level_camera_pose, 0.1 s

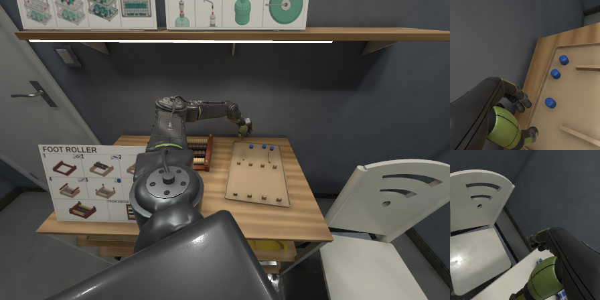R 471 220 -48, 0 100 0, 88 0 47, 96, tips 15 -12 123, 21 106 124, 4 106 125, -13 107 122, -28 104 102. L 110 516 684, 0 100 -1, -77 -1 -63, 31, tips 15 -24 124, 23 -70 125, 7 -70 125, -10 -41 66, -21 -39 59. Base. Head 62 42. Camera 601, 0 67 74, 100 0 0
R618555238500600500588500547096t500500500i500500500m500500500r500500500l500500500 L528629421500600499423499437031t500500500i500500500m500500500r500500500l500500500 B500500500 E500500

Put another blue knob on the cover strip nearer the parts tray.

L537631420500600500420500440031t500499500m500500501
